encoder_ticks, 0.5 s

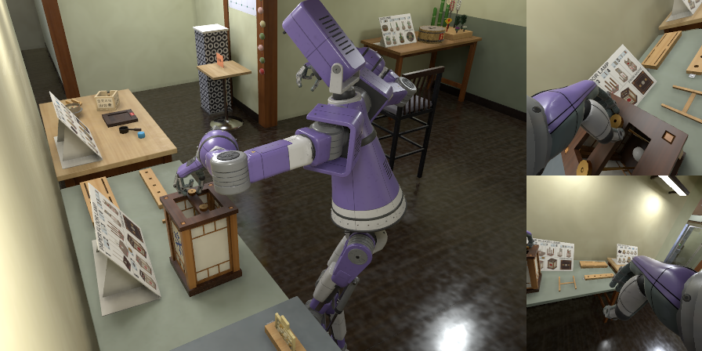R joints 132 119 -90 119 117 -71 -5, 288 -402 490, 17 38 -91, 95 19 26, 38, tips 15 20 124, 23 73 126, 6 73 125, -10 40 66. L joints 103 63 -100 123 48 -81 92, 456 262 314, 0 -1 -100, -89 -46 0, 31, tips 15 -24 124, 23 -70 125, 7 -70 125, -10 -40 65. Torso joints 519. Base. Camera -284 1276 1095, 36 -78 -51, -91 -41 -2
3552,3405,1029,3400,3378,1236,1993,38,15,20,124,23,73,126,6,73,125,-10,40,66,3226,2770,907,3444,2598,1122,3098,31,15,-24,124,23,-70,125,7,-70,125,-10,-40,65,519,0,0,2048

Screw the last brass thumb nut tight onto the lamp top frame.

3551,3406,1026,3401,3378,1237,1993,38,14,20,125,23,73,126,6,73,125,-10,40,66,3285,2534,828,3218,2870,819,3720,26,15,-27,124,23,-66,125,7,-66,125,-10,-40,66,520,0,0,2048
